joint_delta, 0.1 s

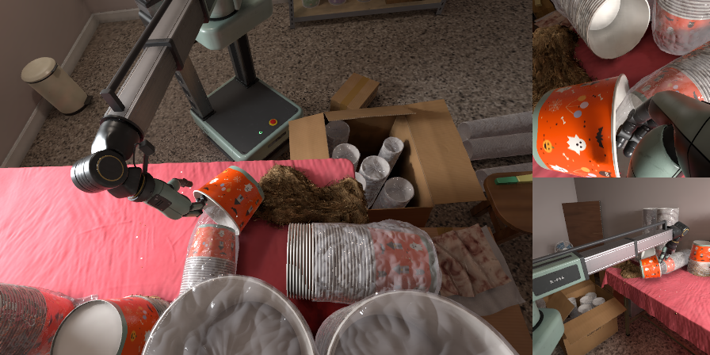R joints 49 95 226 226 -156 101 154, 637 -533 863, -38 48 -79, 88 -7 -46, 31, tips 15 25 124, 24 71 125, 6 71 124, -10 40 66. Torso joints 488. Camera 1032 -534 1450, -43 23 -87, 66 74 -13

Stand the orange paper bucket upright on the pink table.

R502491495495513498509490t501510498i499495499m500495499r500500498
